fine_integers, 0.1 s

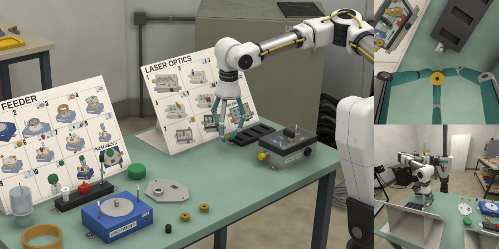R 589 7 49, 0 0 -100, -100 -6 0, 20, tips 0 -15 199, 14 9 199, -15 9 199. Base. Camera -775 1225 946, 72 -56 -42, -61 -79 1
58890,656,4922,-22879,21489,-36,1994,0,-1504,19881,1430,905,19905,-1467,889,19905,0,0,0

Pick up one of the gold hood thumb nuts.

57809,-930,11210,-23615,20677,-14,522,0,-194,19438,-261,-165,19225,310,-137,19206,3,2,2
